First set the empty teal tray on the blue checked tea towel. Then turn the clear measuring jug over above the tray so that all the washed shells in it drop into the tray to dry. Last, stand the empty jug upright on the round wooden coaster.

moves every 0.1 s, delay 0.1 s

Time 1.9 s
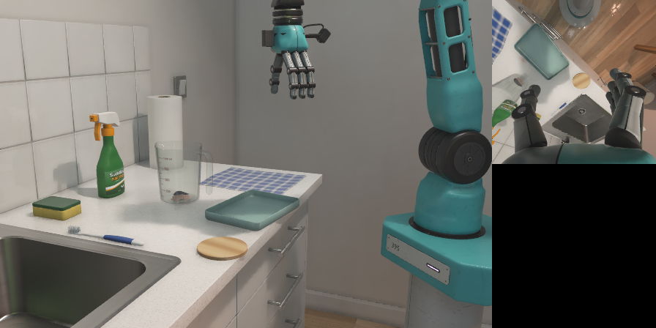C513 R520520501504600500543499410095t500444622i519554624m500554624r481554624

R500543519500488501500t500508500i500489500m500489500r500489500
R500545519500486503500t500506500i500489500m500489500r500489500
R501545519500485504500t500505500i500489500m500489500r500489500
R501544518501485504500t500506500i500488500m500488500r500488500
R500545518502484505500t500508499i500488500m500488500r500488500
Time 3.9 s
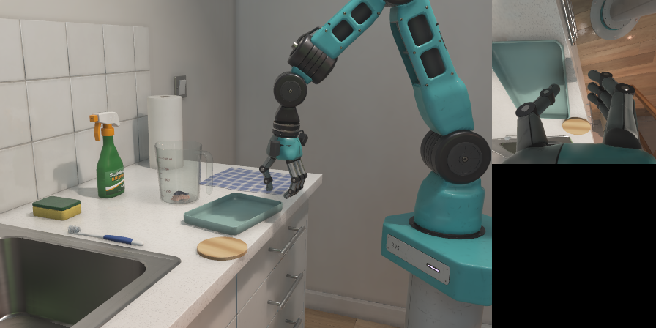C513 R518576519494600504584507446040t500472622i519526623m500526623r481526623

R482507490500501500500
R486511492500501500500
R492513496
R496509498
hold
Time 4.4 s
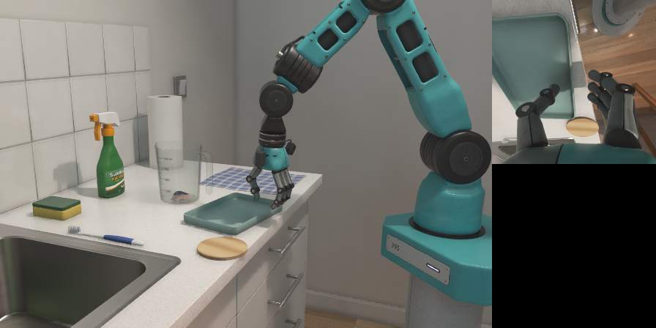C513 R511581515495600504583507444040t500472622i519526623m500526623r481526623

hold
R501506500t500502500i500499500m500499500r500499500
R500512500t500505500i500495500m500495500r500495500
R500514500
R500513500t500505500i500495500m500495500r500495500
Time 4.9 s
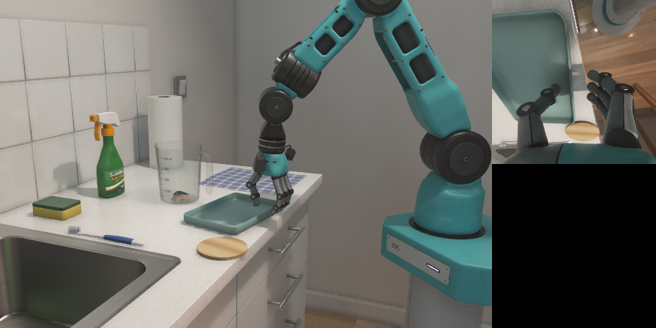C513 R511585515495600504583507445036t500474622i519524623m500524623r481524623

R500510500t500505500i500495500m500495500r500495500
R500507500t500505500i500496500m500496500r500496500
R500505500t500505500i500496500m500496500r500496500
R500503500t500505500i500496500m500496500r500496500
R500502500t500505500i500496500m500496500r500496500
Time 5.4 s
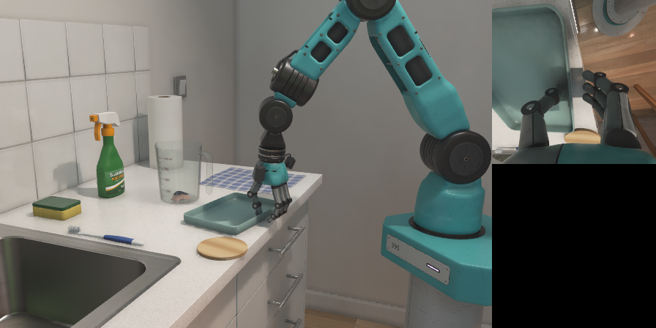C513 R511589515494600504583507445023t500480622i519518623m500518623r481518623

Rt500505500i500496500m500496500r500496500
Rt500505500i500496500m500496500r500496500
Rt500505500i500496500m500496500r500496500
Rt500505500i500496500m500496500r500496500
Rt500505500i500495500m500495500r500495500
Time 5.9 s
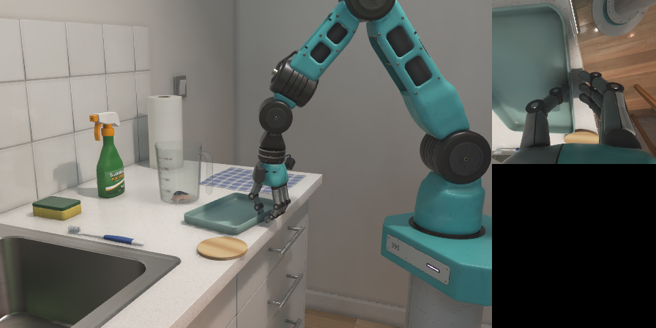C513 R511589515494600504583507445011t500486622i519513623m500513623r481513623

Rt500505500i500495500m500495500r500495500
Rt500505500i500495500m500495500r500495500
Rt500505500i500495500m500495500r500495500
Rt500505500i500495500m500495500r500495500
Rt500504498i500498499m500498499r500498499
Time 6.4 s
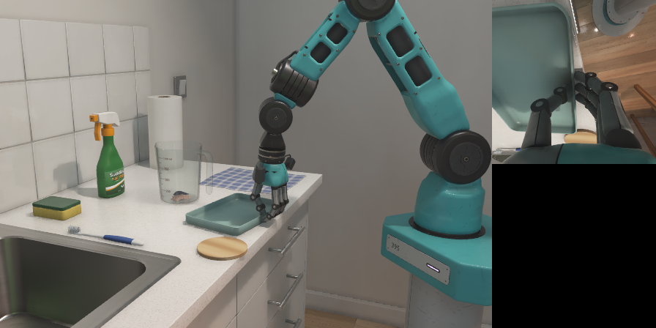C513 R511589515494600504583507445000t500492622i519507624m500507624r481506624

Rt500514492i500493496m500493496r500494496
Rt500523485i500488494m500489494r500489494
Rt500525483i500487493m500487493r500487493
Ri500486493m500487493
hold
Rr500487494
Rm500487494
R500499500
R500496500
R500491500
R500484500
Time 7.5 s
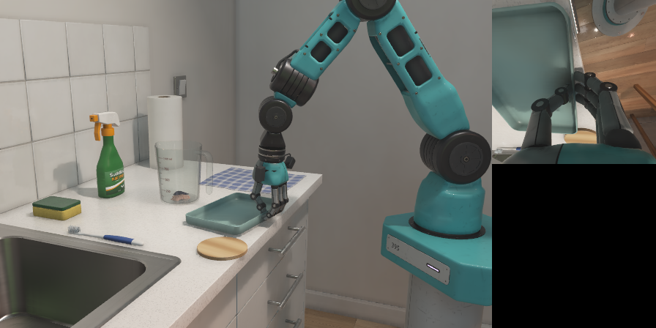C513 R511588515494600504583507445000t500494621i519506623m500506622r481506622

R500479500
R500479500
R500481500
R500489500
hold
